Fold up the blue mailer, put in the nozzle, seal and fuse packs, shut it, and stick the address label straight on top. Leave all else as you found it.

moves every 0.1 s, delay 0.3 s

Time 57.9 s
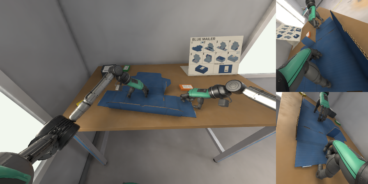C540 R573604343491599508424488564029t515516607i516576608m506544574r490540566l479539559e618552247 L496600361501599512400502491093t512510623i520401625m503403625r487400622l472402606e427580292

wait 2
R496504503t503503499
R496502503
R495500503t503503499
R495498503
R496496503t503503498
R496496504t503504498
R495496504
R495496504
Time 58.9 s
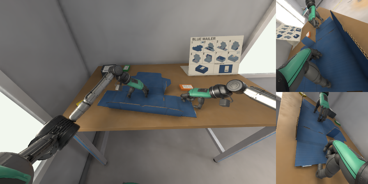C540 R573603343491599508424488564028t516517607i516576608m506544574r490540566l479539559e618552246 L496600361501599512400502492093t513510623i520401625m504403625r487400622l472402606e427580292

R495496504
R496497503t503503498
R496497503t502503498
R496497504
R495498504t502502498
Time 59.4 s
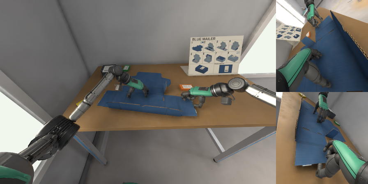C540 R573601343491599508424487564028t516517607i516576608m506544574r490540566l479539559e618551246 L496600361501599512400502492093t512510623i520401625m504403625r487400622l472402606e427580292

hold
hold
Rt502501499
hold
R494498504t501500499
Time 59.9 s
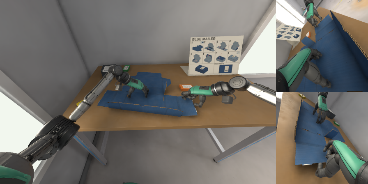C540 R573599343491599508424487564026t517519606i516576608m506544574r490540566l479539559e618551246 L496600361501599512400502492093t512510623i520401625m504403625r487400622l472402606e427580292

R490491505
R486485505
R483483506
R481485506
R479487507
R477491507t502501499
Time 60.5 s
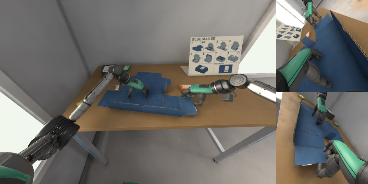C540 R572597343491599508424487564028t516518606i516576608m506544574r490540566l479539559e618550247 L496600361501599512400502492093t512510623i520401625m504403625r487400622l472402606e427580292

R476493507
R476497507
R476500507
R479503507t501498500
R487504505t500498500
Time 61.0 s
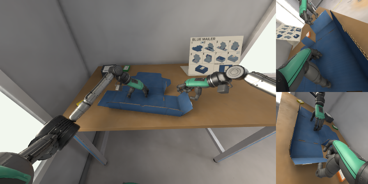C540 R563587345491599508424487564026t517519606i516576608m506544574r490540566l479539559e617548251 L496600361501599512400502491093t512510623i520401625m503402625r487400622l472402606e427580292

Rt500497500
hold
R504500500t500497500
R516486493
R521475486502501503500t500497500e516488474
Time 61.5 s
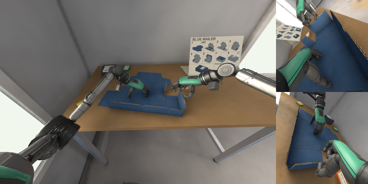C540 R556586346491599508424488564026t517519606i516576608m506544574r490540566l479539559e615548254 L497600361501599512400502492093t512509623i520401625m503402625r487400622l472402606e427580292

R509475480508502509500t500499500
R494483478511503513500t499500500
R487488477512504515500
R486488478513504515500
R486488477513504515500
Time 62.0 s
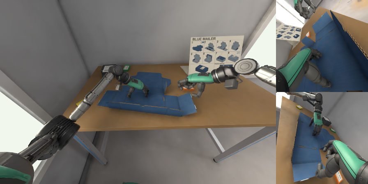C540 R561577339486598514426480564028t517517607i516576608m506544574r490540566l479539559e621545245 L496600360501599512400502492093t513509623i520401625m504402625r487400622l472402606e427580292

R488490481511503513500
R493496491
R497500501501500503500
hold
hold
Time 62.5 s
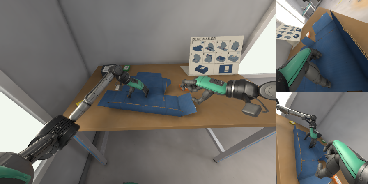C540 R554570327465586537439449561028t516517607i516576608m506544574r490540566l479539559e626543224 L496600361501599512400502492093t512509623i520401625m504402625r487400622l472402606e427580292

R491503502498505499500
R483504502496511498500
R477503502496514498500e499495511
R476503502496515499500e498500514
R475503502496516499500
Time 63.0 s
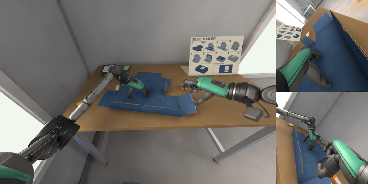C540 R552570327464585538441448562028t516517607i516576608m506544574r490540566l479539559e626543223 L496600361501599512400502492093t513510623i520401625m504402625r487400622l472402606e427580292

R474504503496518499500
R472503504496519498500
R471503504496520498500
R471503504495520498500
R470504503495520498500
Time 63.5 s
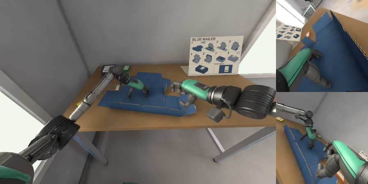C540 R540572326476589540459454579028t516517607i516576608m506544574r490540566l479539559e625545232 L496600361501599512400502492093t512510623i520401625m504402625r487400622l472402606e427580292

R470505503495520498500e464514554
R471506503495519498500
R472508503495518497500
R480519503496513498500
R491533503
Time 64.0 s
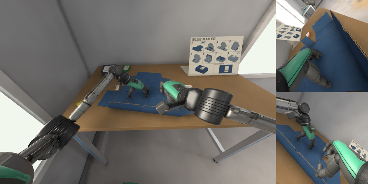C540 R526573326492592538488461591028t516517607i516576608m506544574r490540566l479539559e612555256 L496600361501599512400502492093t512510623i520401625m504402625r487400622l472402606e427580292

R500540506e499513495
R502537511e502509494
R503524521501500499500
R504510531502500500500
R506504538502500500500
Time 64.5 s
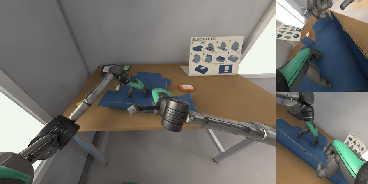C540 R519584326501594535504465594028t516517607i516576608m506544574r490540566l479539559e600561267 L496600361501599512400502492093t512510623i520401625m504402625r487400622l472402606e427580292

R507507540
R505511535501499500500
R504513527502499500500e497500502
R502511516502500500500t500501500
R502507509
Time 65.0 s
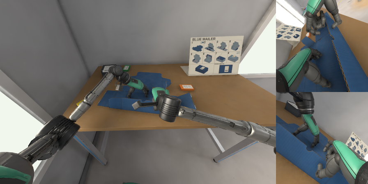C540 R521590340502593537504463593029t516516607i516576608m506544574r490540566l479539559e599562268 L496600361501599512400502492093t512510623i520401625m503402625r487400622l472402606e427580292

Rt500502500
hold
R501506507t500502499 L498522501
hold
hold
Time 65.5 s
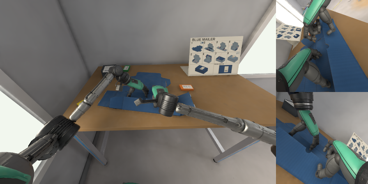C540 R522592347501592539503461592029t516516607i516576608m506544574r490540566l479539559e598562269 L496601361501599512400502491093t512509623i519400625m503402625r487400622l472402606e427580292

R501507508t500502499
R501509508
R501511508
R501512508
hold
Rt501500500
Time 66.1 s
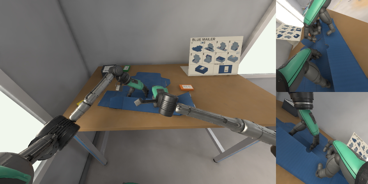C540 R522593347501592539503461592027t516518606i516576608m506544574r490540566l479539559e598562269 L496601361501599513400502491093t511510623i519400625m503402625r487400622l472402606e427580292

hold
Rt501499501
hold
Rt502499501
Rt502499501
hold
Rt502498501
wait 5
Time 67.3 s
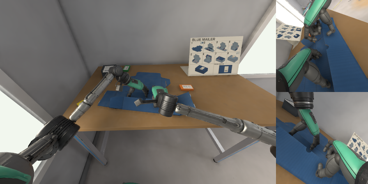C540 R522593347501592539503461592027t516518606i516576608m506544574r490540566l479539559e598563269 L496601361501599513400502491093t511510623i519400625m503402625r487400622l472402606e427580292

Rt502498501
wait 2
R502506504500500500500
R502502501
R501498497500499500500t501498500
R499495493
R498494488499500500500 L497522501
R497494484498500500500 L497521501
R497497482t499500500
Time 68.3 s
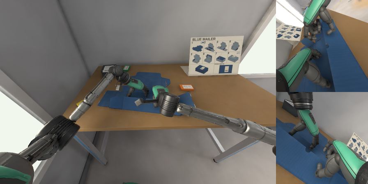C540 R522592345501592539503461592028t518517607i516576608m506544574r490540566l479539559e599562267 L497601361501599512400502491094t512510623i520400625m503402625r487400622l472402606e427580292

R497500482e504498498
R496499482
R496494483t499501500
R497484485
R499477487500499500500
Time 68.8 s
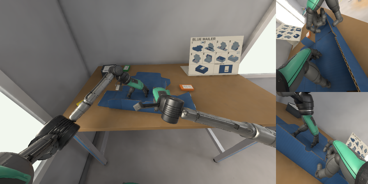C540 R521589336501592538502462592029t517516607i516576608m506544574r490540566l479539559e601562266 L496600361501599512400502491094t512510623i520400625m503402625r487400622l472402606e427580292

R507479491501493500500
R516487494503486500500
R522491496504482501500
R523491496504482502500
R522492496504482502500e533478452
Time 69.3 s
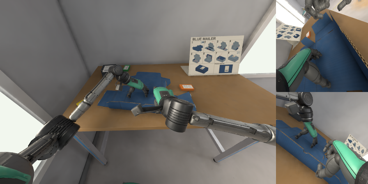C540 R520581328500592539501461592028t516517607i516576608m506544574r490540566l479539559e604559264 L496600361501599512400502491094t512510623i520400625m503402625r487400622l472402606e427580292

R521492497504481502500
R521492497504481502500
R522491496504481502500
R522492496504481501500
R521492497504483502500
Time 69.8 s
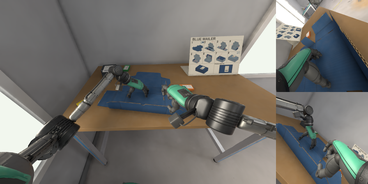C540 R531575324484589544471454584028t516517607i516576608m506544574r490540566l479539559e621550242 L496600361501599512400502491094t512510623i520400625m503402625r487400622l472402606e427580292

R514494501503490502500
hold
hold
hold
hold
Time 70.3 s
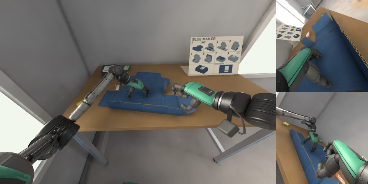C540 R541570320470585544451447569028t516517607i516576608m506544574r490540566l479539559e626540224 L496600361501599512400502491094t512510623i520400625m503402625r487400622l472402606e427580292

Rt501499503i500503505m500500504r500500501
Rt502492512i500512514m499501520r500497512l501498506
Rt501481516i502523516m498528544r498507538l501500526
Rt497475512i504524510m498554545r496545554l497524546
R500501503t499480505i505515503m499554529r497567542l491558539
Rt500488501m500538509r499559518l492560519
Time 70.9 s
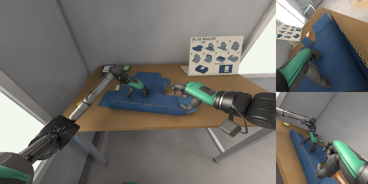C540 R541570321469585544451447569032t517515611i516581614m506543580r490539569l479539560e626540224 L496600361501599512400502491094t512510623i520400625m503402625r487400622l472402606e427580292

Rt500495500i502501500m500518500r501529500l496543498
Rr501510498l500516495
Ri500501500r500503499l500507496
hold
hold
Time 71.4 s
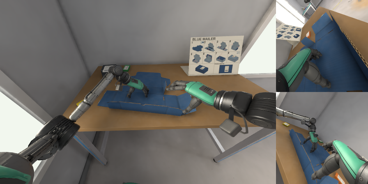C540 R541570321469585544451447569096t516488623i521605624m504603626r487604622l471597606e626540224 L496600361501599512400502491094t512510623i520400625m503402625r487400622l472402606e427580292

R497497502502494502500t500507501i500497501m500496500r500497500l500499501
R494493500504488504500i500495501m500495500r500495500l501497502
R494494501505487505500m500495500r500495500
R496501503505489505500m500495500r500495500
R498516505i500502499l500497502
